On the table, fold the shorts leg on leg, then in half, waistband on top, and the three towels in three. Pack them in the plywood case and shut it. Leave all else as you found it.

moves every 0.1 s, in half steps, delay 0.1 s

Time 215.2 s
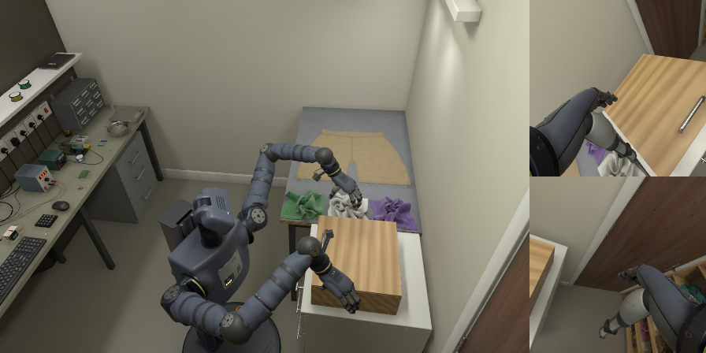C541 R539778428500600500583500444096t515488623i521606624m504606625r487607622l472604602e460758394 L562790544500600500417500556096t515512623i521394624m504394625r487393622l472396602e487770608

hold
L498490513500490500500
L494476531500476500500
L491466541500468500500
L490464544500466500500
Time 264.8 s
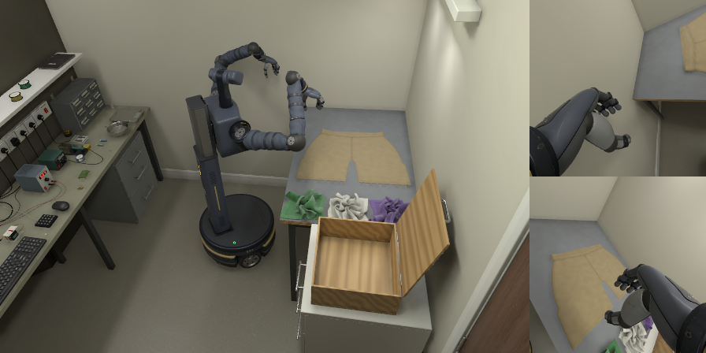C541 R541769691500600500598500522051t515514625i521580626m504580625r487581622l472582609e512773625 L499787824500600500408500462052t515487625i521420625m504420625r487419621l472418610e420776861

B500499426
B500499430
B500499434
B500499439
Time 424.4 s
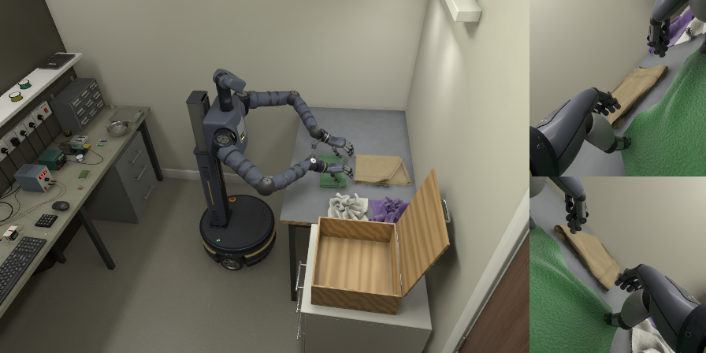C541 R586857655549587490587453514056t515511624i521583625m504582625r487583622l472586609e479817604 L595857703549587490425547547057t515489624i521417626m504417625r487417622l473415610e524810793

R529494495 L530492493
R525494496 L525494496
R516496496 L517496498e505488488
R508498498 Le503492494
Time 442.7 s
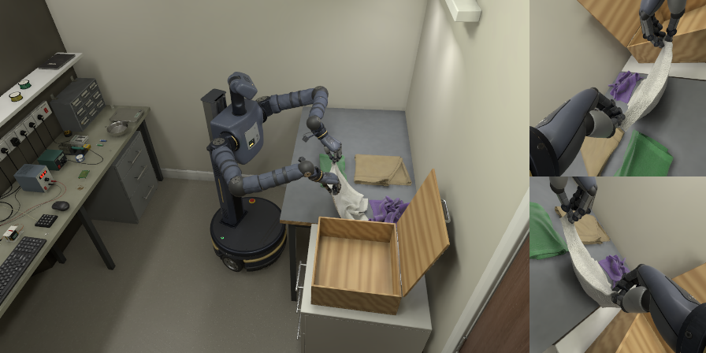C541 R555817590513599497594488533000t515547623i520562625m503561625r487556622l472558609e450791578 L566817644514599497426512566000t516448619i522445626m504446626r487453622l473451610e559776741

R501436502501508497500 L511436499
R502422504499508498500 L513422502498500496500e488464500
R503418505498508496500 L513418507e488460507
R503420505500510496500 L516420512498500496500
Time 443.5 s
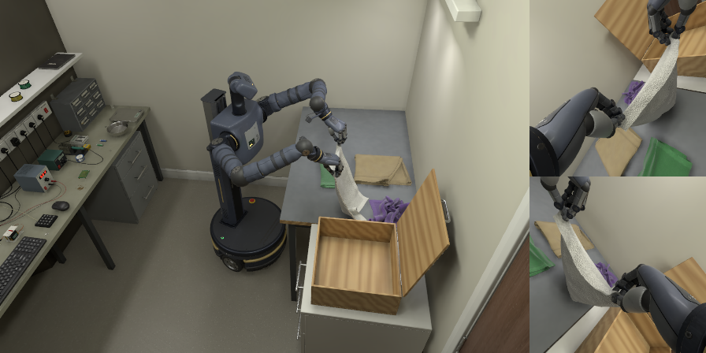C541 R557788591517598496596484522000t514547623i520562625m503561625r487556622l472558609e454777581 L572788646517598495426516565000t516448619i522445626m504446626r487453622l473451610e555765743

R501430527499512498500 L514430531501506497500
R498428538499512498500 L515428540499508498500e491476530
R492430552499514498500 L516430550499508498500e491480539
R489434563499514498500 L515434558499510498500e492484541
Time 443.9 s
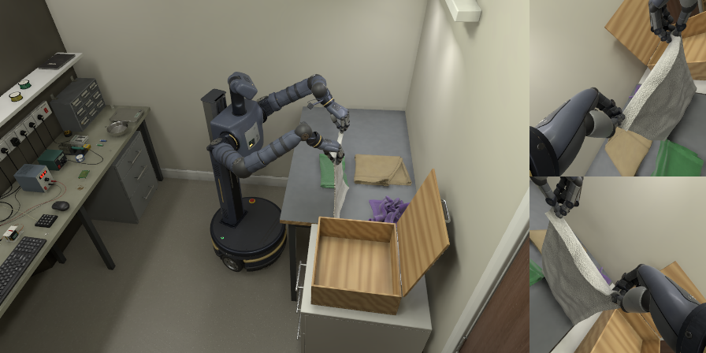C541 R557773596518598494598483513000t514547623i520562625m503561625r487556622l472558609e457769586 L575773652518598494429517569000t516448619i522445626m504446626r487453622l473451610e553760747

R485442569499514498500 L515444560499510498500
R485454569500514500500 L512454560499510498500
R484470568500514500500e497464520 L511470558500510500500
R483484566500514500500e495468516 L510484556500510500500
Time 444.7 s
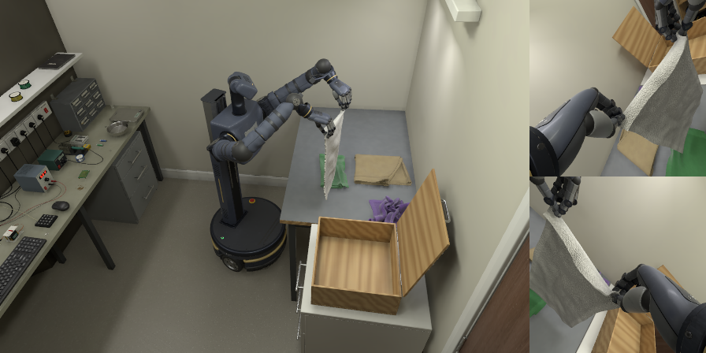C541 R550758627518598490598481492000t514547623i520562625m503561625r487556622l472558609e458752596 L579758679518598490442519579000t516447619i522445626m504446626r487453622l473451610e553762770

R479496571500512500500 L500498559502512499500
R476498572500512500500 L496498559500512500500
R474498573500512500500 L497498561501512502500
R475498575500512500500e507466537 L495498562501512502500
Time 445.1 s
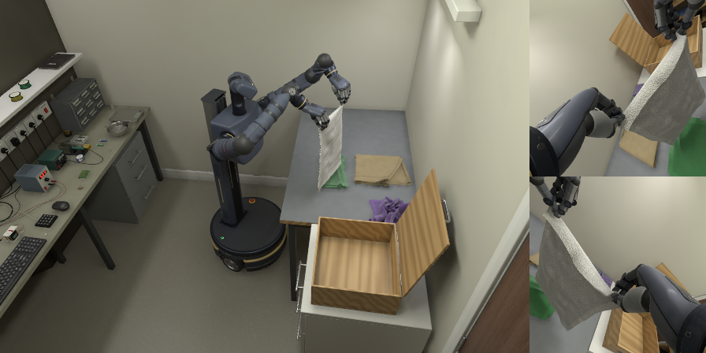C541 R545757642517598488597481483000t514547623i520562625m503561625r487556622l472558609e460747601 L579757691518598488449519584000t516447619i522445626m504446626r487453622l473451610e552766779

R473498576501512502500e508464544 L493498563500512500500
R472498579501512502500e510466547 L491498564500512500500
R471498580500512500500e512466551 L490498565500512500500
R469498581500512500500e511466553 L488500566500512500500
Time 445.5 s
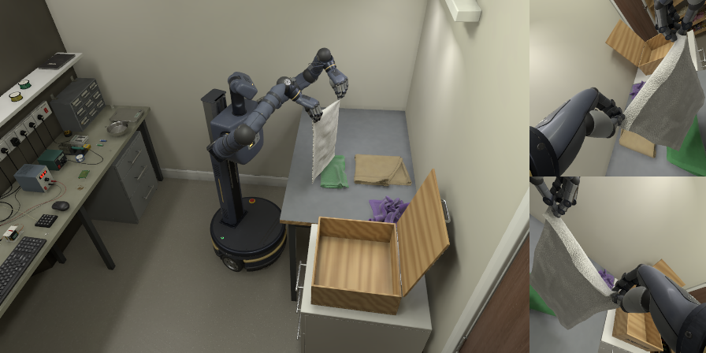C541 R540757657516598487595481475000t514547623i520562625m503561625r487556622l472558609e461741609 L577757703517598487456519588000t516447619i522445626m504446626r487453622l473451610e550770787

R468500583500512500500e511468558 L486500567501512502500
R469500581500510500500e510470561 L487500564501510502500
R473500567501508502500 L488498554500508500500
R479498545501506502500 L491498537502506499500
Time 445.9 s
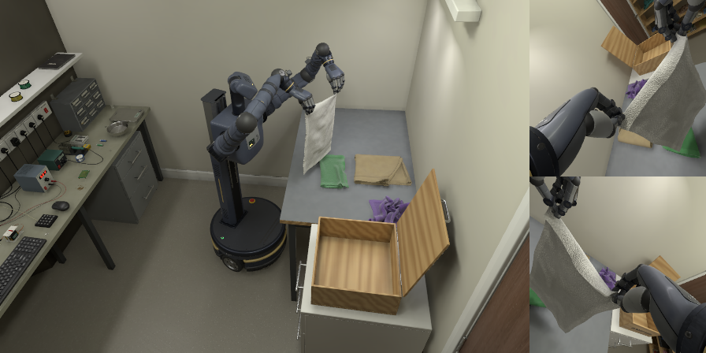C541 R534757674516598485592480467000t514547623i520562625m503562625r487556622l472558609e463734621 L575757717515598485464519591000t516447619i522445626m504446626r487453622l473451610e546774796

R488500520 L495500516
hold
hold
hold
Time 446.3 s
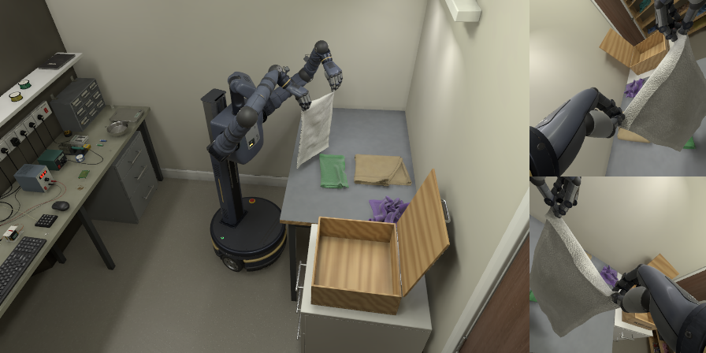C541 R531757680515598485592481465000t514547623i520562625m503562625r487556622l472558609e464732626 L573757722515598485466519592000t516447619i522445626m504446626r487453622l473451610e545776799

hold
B500500506
B500500518
B500500532
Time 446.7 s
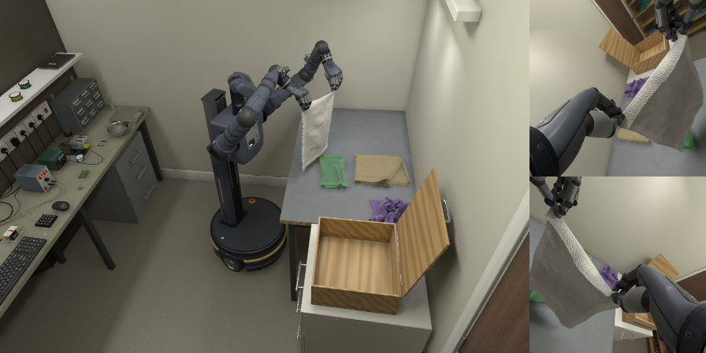C541 R531757681515598486592481465000t514547623i520562625m503562625r487556622l472558609e464732626 L573757723515598486466519592000t516447619i522445626m504446626r487453622l473451610e544776799

R500500504 L500500504 B500500545
L499500507 B500500556
B500500564
R498498501 L499498503 B500500570
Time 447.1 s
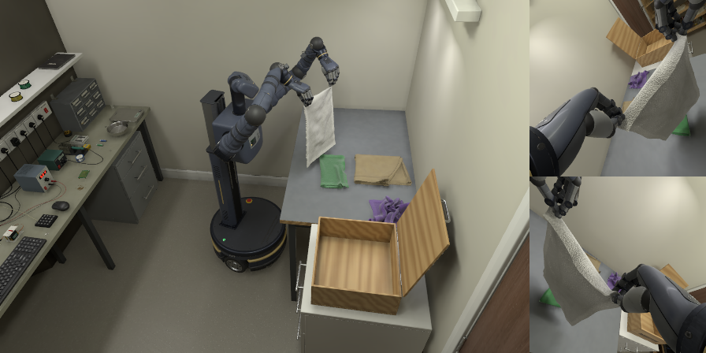C541 R535757696517598488596481479000t514547623i520562625m503561625r487556622l472558609e479732632 L570757743517598488452519586000t516447619i522445626m504446626r487453622l473451610e527776817

B500500574
B500500575
B500500574
B499500570
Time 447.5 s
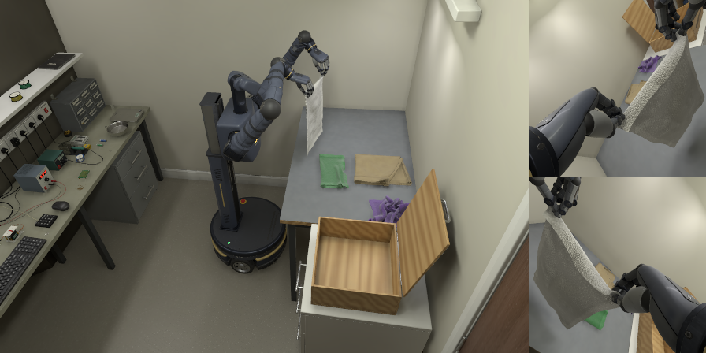C541 R536757718519598492598481501000t514547623i520562625m503561625r487556622l472558609e496732644 L560757772519598492435519573000t516448619i522445626m504446626r487453622l473451610e502776835

B499500563
L499498498500500500500 B500500554
B500500544
B500500532
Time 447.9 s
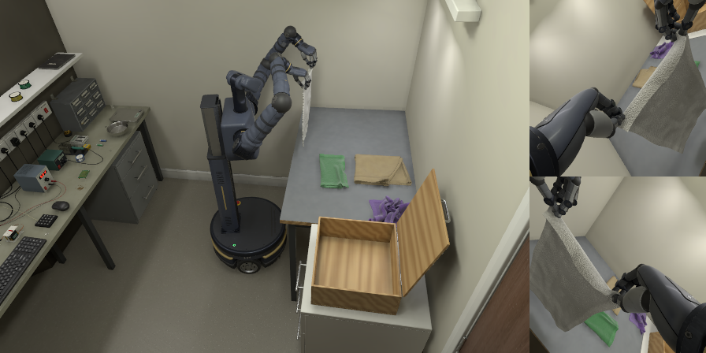C541 R534757734520598495597481517000t515547623i520562625m503561625r487556622l472558609e505732653 L548757792520598495424519562000t516448619i522445626m504446626r487453622l473451610e484776842

B500500518
L500500496
R502500495 L502500495
hold
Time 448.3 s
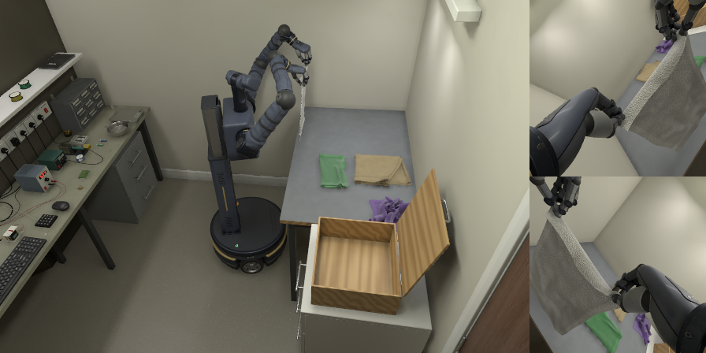C541 R532757741520598496595481524000t515548623i520562625m503561625r487556622l472558609e508732657 L543757799521598496420519556000t516448619i522445626m504446626r487453622l473451610e476776845

hold
hold
hold
hold
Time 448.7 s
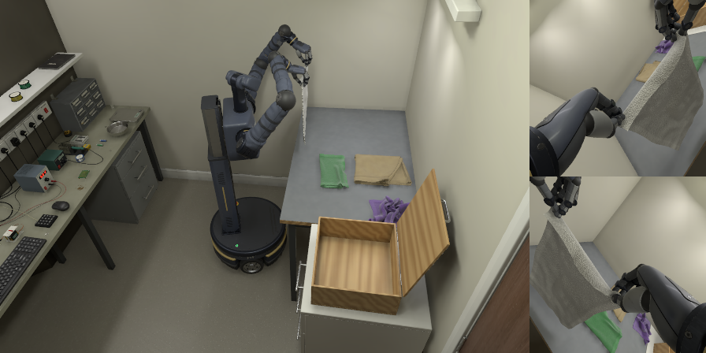C541 R533757740520598496595481523000t515548623i520562625m503561625r487556622l472558609e508732657 L544757798520598496420519557000t516448619i522445626m504446626r487453622l473451610e476776845

hold
hold
hold
hold
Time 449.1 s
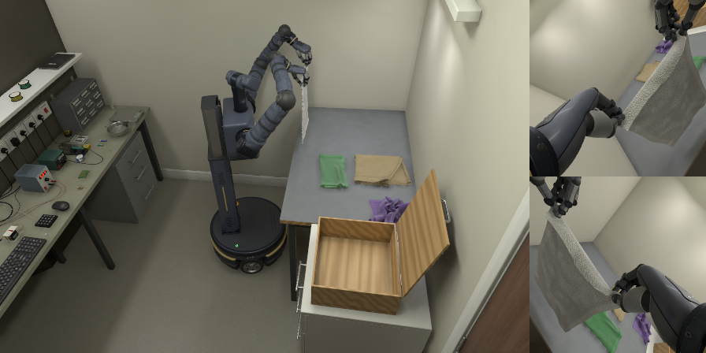C541 R533757740520598496595481523000t515548623i520562625m503561625r487556622l472558609e508732657 L544757798521598496420519557000t516448619i522445626m504446626r487453622l473451610e476776845

hold
hold
hold
hold
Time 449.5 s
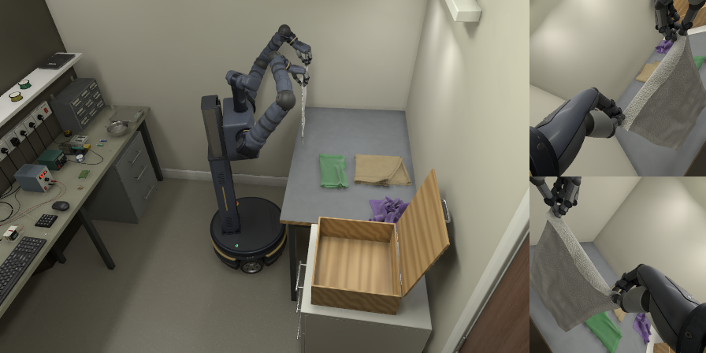C541 R533757740520598496595481523000t515548623i520562625m503561625r487556622l472558609e508732657 L544757798521598496420519557000t516448619i522445626m504446626r487453622l473451610e476776845

hold
hold
hold
hold
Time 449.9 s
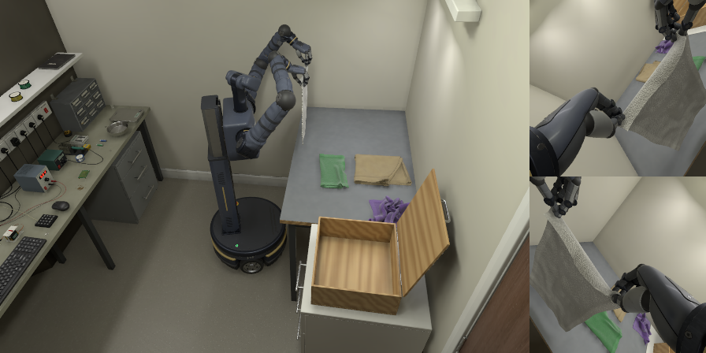C541 R533757740520598496595481523000t515548623i520562625m503561625r487556622l472558609e508732657 L544757798521598496420519557000t516448619i522445626m504446626r487453622l473451610e476776845

hold
hold
hold
hold
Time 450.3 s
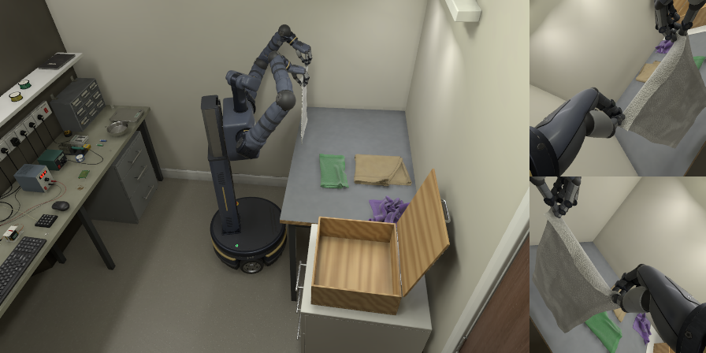C541 R533757740520598496595481523000t515548623i520562625m503561625r487556622l472558609e508732657 L544757798521598496420519557000t516448619i522445626m504446626r487453622l473451610e476776845

hold
hold
hold
hold
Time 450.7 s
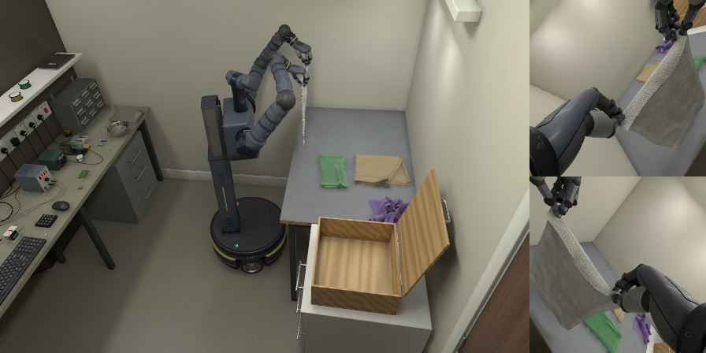C541 R533757740520598496595481523000t515548623i520562625m503561625r487556622l472558609e508732657 L544757798521598496420519557000t516448619i522445626m504446626r487453622l473451610e476776845

hold
hold
hold
hold
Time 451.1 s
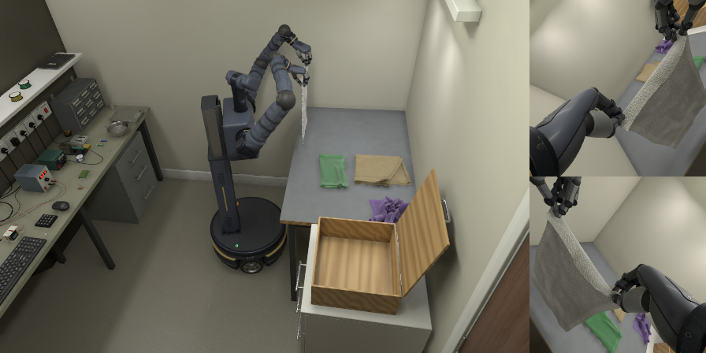C541 R533757740520598496595481523000t515548623i520562625m503561625r487556622l472558609e508732657 L544757798521598496420519557000t516448619i522445626m504446626r487453622l473451610e476776845

hold
hold
hold
hold
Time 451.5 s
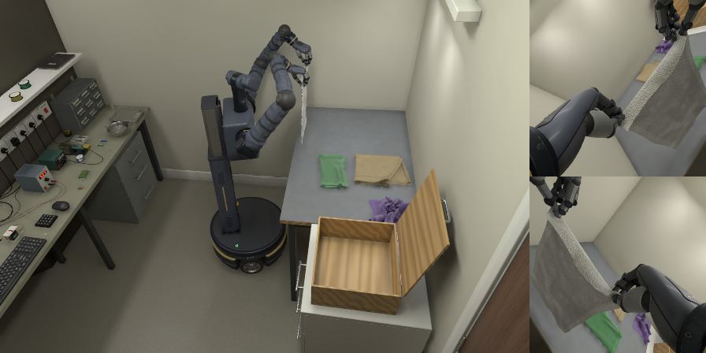C541 R533757740520598496595481523000t515548623i520562625m503561625r487556622l472558609e508732657 L544757798521598496420519557000t516448619i522445626m504446626r487453622l473451610e476776845

hold
hold
hold
hold
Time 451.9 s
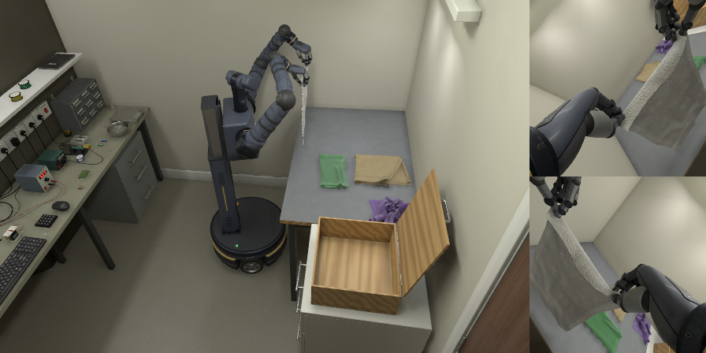C541 R533757740520598496595481523000t515548623i520562625m503561625r487556622l472558609e508732657 L544757798521598496420519557000t516448619i522445626m504446626r487453622l473451610e476776845

hold
hold
hold
hold
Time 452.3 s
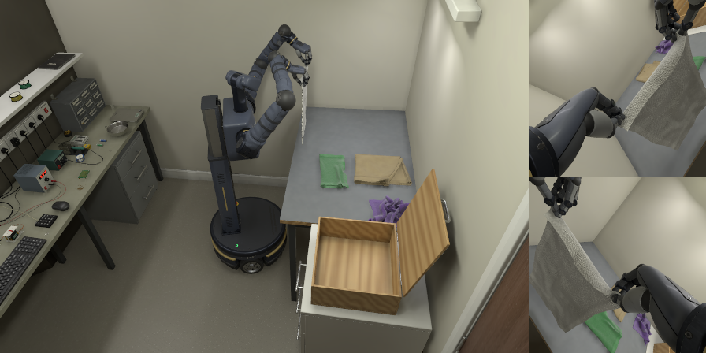C541 R533757740520598496595481523000t515548623i520562625m503561625r487556622l472558609e508732657 L544757798521598496420519557000t516448619i522445626m504446626r487453622l473451610e476776845

hold
hold
hold
hold
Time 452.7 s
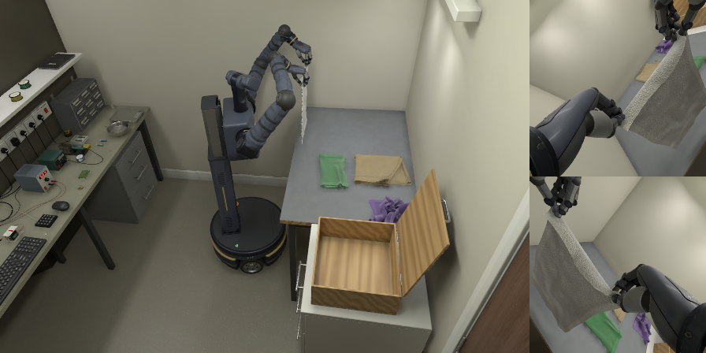C541 R533757740520598496595481523000t515548623i520562625m503561625r487556622l472558609e508732657 L544757798521598496420519557000t516448619i522445626m504446626r487453622l473451610e476776845

hold
hold
hold
hold
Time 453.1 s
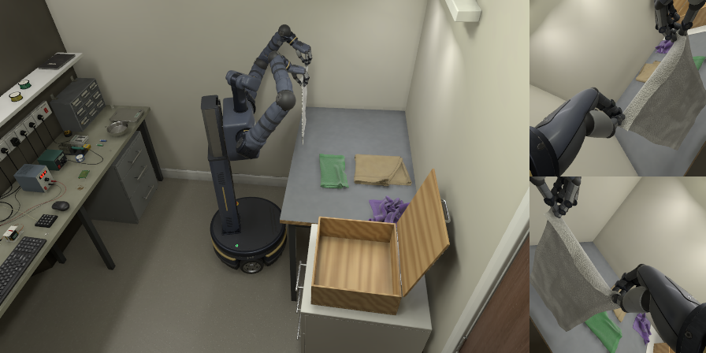C541 R533757740520598496595481523000t515548623i520562625m503561625r487556622l472558609e508732657 L544757798521598496420519557000t516448619i522445626m504446626r487453622l473451610e476776845

hold
R496508502 L498512501
R495516503 L495526503
R494528506 L497540506
R496536505499502498500 L498548505500502500500
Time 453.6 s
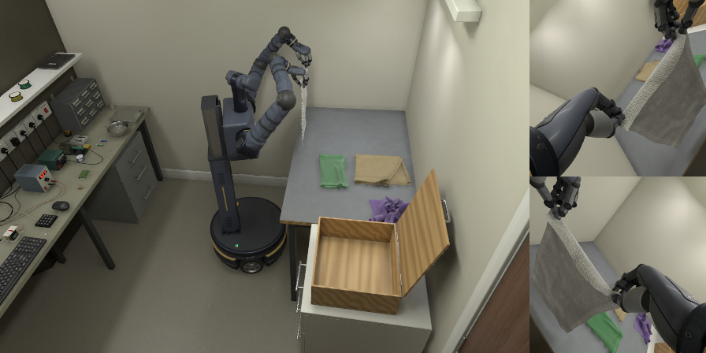C541 R532760741520598496595481523000t515548623i520562625m503561625r487556622l472558609e509732657 L543762799521598496420519557000t516448619i522445626m504446626r487453622l473451610e474779847

R504544503 L504554503
R511548499 L510552501
R518548495 L519550497
R526546493 L528546494
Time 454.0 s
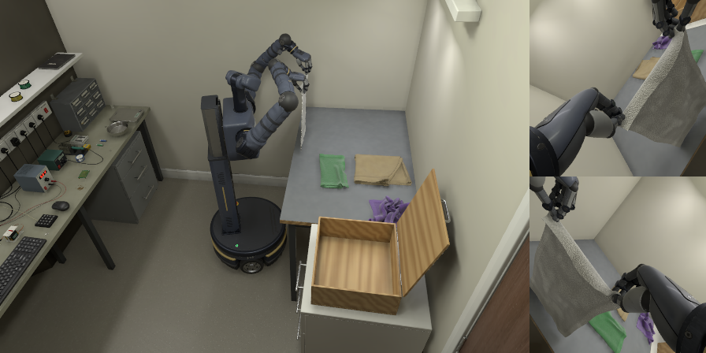C541 R533769741521598496595480522000t515548623i520562625m503561625r487556622l472558609e511734658 L545772799520598496420519557000t516448619i522445626m504446626r487453622l473451610e470783849

R534542491 L535540493
R540538490e517518486 L539536492
R544534490e516518484 L543534490
R546530489e519520485 L547532490
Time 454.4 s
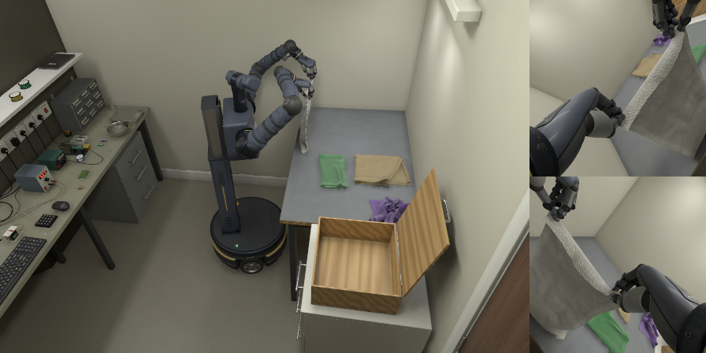C541 R542779739521598496595481522000t515548623i520562625m503561625r487556622l472558609e517740654 L553782797520598496420519557000t516448619i522445626m504446626r487453622l473451610e472786849

R544532490e520522487 L545532491
R543534490e518522488 L543534490
R543534490e518522488 L541534491
R542534489e517522489 L542534493
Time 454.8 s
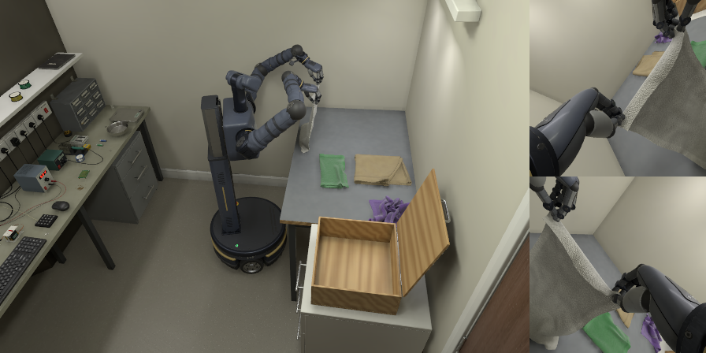C541 R552786737521598496596481523000t515548623i520562625m503561625r487556622l472558609e521744652 L563789795520598496420519557000t516448619i522445626m504446626r487453622l473451610e477787847

R540534490 L543534490
R541534491 L543536490e517500493
R543534490 L541534491e517500493
R540534490500500500500 L539534492
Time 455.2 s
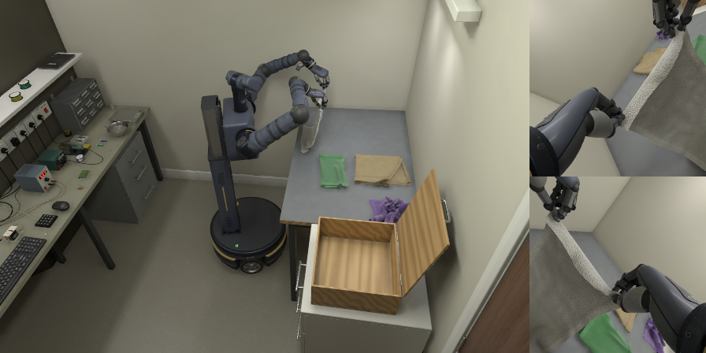C541 R560793736521598496595481523000t515548623i520562625m503561625r487556622l472558609e524748651 L571796794520598496420519558000t516448619i522445626m504446626r487453622l473451610e481788846

R540534490 L541536491
R543536490 L541536491
R543536490 L541536491
R538534491 L539534492
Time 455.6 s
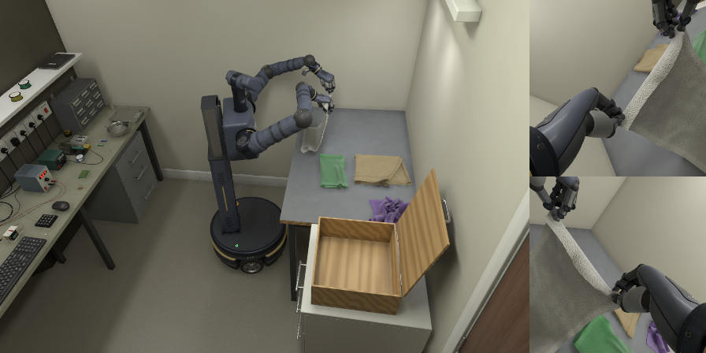C541 R570802734520598496596481523000t515548623i520562625m503561625r487556622l472558609e528755649 L581805792520598496420519558000t516448619i522445626m504446626r487453622l473451610e488790843

R532526492 L531528494
R524520494 L523518497
L511510499
R502502499
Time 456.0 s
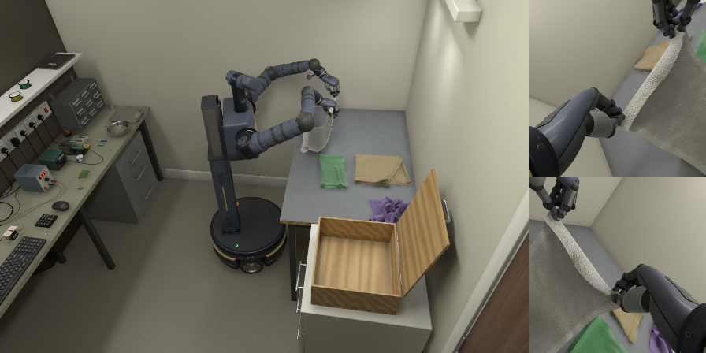C541 R575806732520598496596481523000t515548623i520562625m503561625r487556622l472558609e530759648 L587809791520598496420519558000t516448619i522445626m504446626r487453622l473451610e491792841

hold
hold
hold
hold
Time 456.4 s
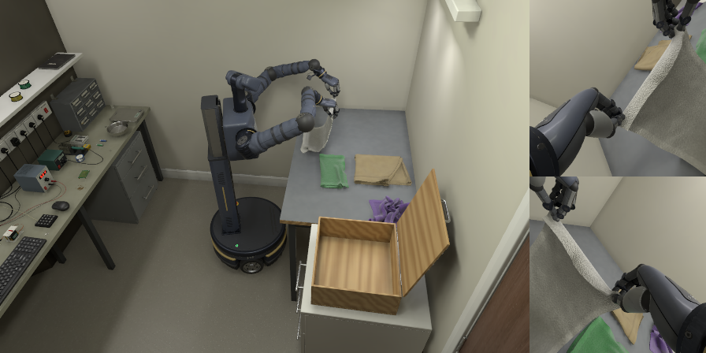C541 R575806732521598496596481523000t515548623i520562625m503561625r487556622l472558609e530759648 L586809791520598496420519557000t516448619i522445626m504446626r487453622l473451610e491792841

hold
L500498500
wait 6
R507508496 L508510498
R517520493 L516520496
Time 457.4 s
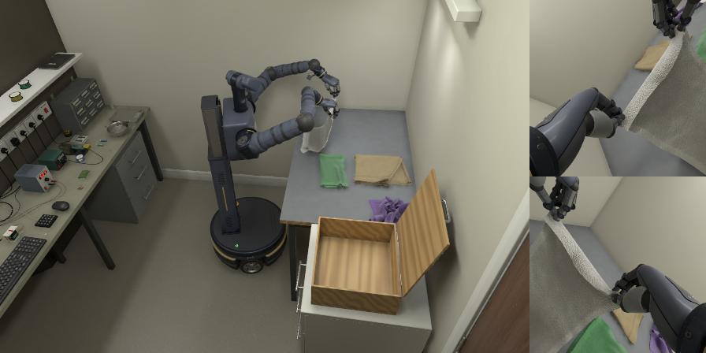C541 R575806733521598496595481523000t515548623i520562625m503561625r487556622l472558609e530759648 L587809791520598496420519557000t516448619i522445626m504446626r487453622l473451610e491792841

R527532492e507514496 L527532492
R534540491501500502500e508518498 L535540490
R535542490 L537544489499500503500
R537544489 L536542492
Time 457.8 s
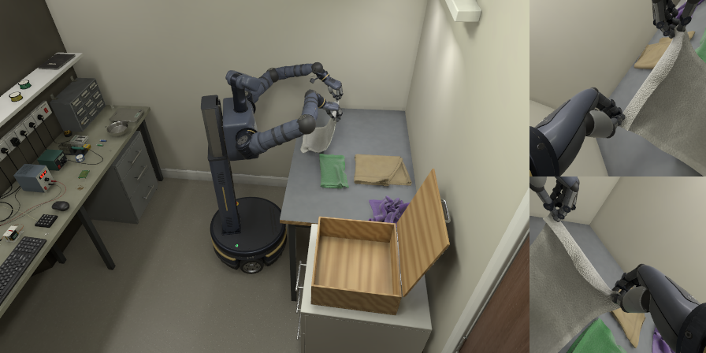C541 R580812731520598496596481523000t515548623i520562625m503561625r487556622l472558609e532762648 L592815789520598496420519557000t516448619i522445626m504446626r487453622l473451610e495794839

R537542489501500502500 L535542490
R537544489 L535542490
R539544488499500503500 L538544491501500502500e531510477
R542542489500500504500 L543544490503500505500e536506469
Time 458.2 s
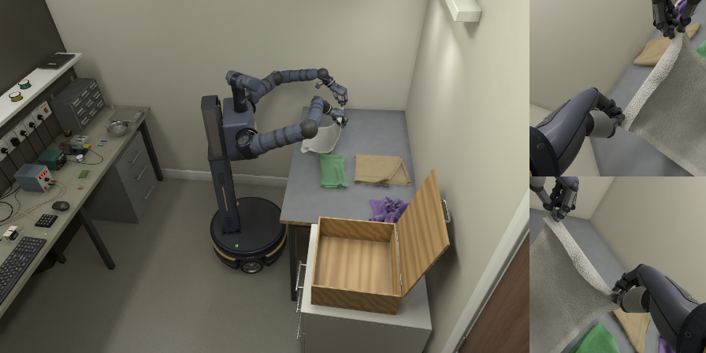C541 R589823729519598496596483523000t515548623i520562625m503561625r487556622l472558609e535770647 L601826787519598496420518558000t516448619i522445626m504446626r487453622l473451610e503798833

R544544490501500506500 L546544489503500505500
R545546487502500508500 L546544489501500506500
R542542489502500508500e508528502 L542544489502498508500
R534540491502500508500e508526507 L534540491502498508500
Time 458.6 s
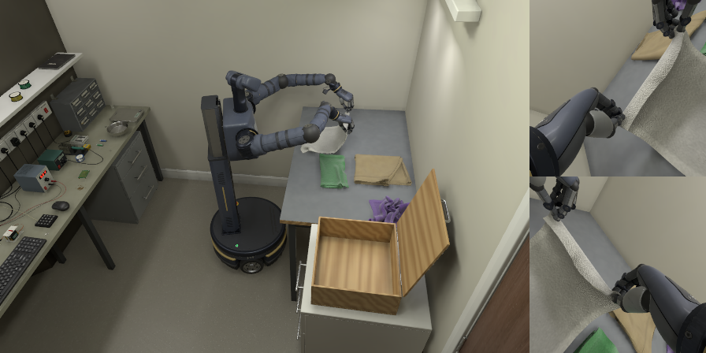C541 R599833726513599497597488522000t515547623i520562625m503561625r487556622l472558609e537777648 L610836785514599497420513558000t516448619i522445626m504446626r487453622l473451610e512800825

R516538496504500511500e506520506 L516536496503500514500
R500536500506500519500e505520504 L500534500506500519500
R483532502504500525500e505520504 L489528504506500524500
R471530505505500529500 L478526505506500528500
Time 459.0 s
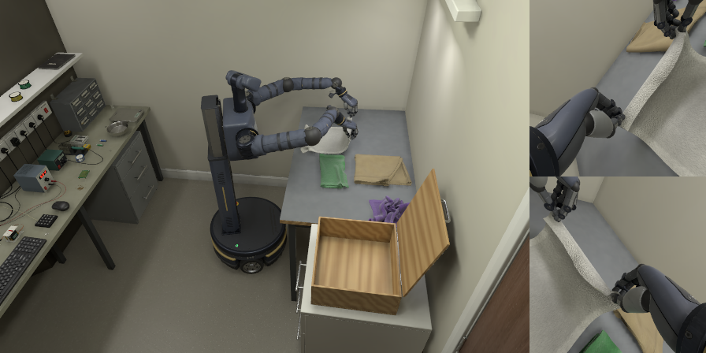C541 R601840726504600499597496522000t515547623i520562625m503561625r487556622l472558609e538780649 L613843784504600499419504558000t516448619i522445626m504446626r487453622l473451610e516801819

R464530506506500531500 L469526506507500530500
R463530507507500530500 L467528506507500530500
R464532508507500530500 L470528507507500530500
R467532506506500531500m502489496 L472528506506500531500
